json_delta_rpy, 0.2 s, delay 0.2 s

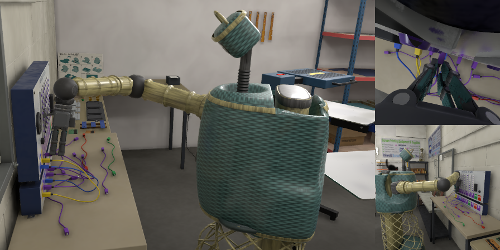R 706 145 166, 5 27 -96, 40 -89 -23, 12. Base. Camera 46 1353 694, 14 -94 -30, -99 -16 5

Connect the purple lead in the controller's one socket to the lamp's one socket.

{"arm": {"position": {"x": -1.6, "y": -0.7, "z": -0.2}, "grip": 0.00}}
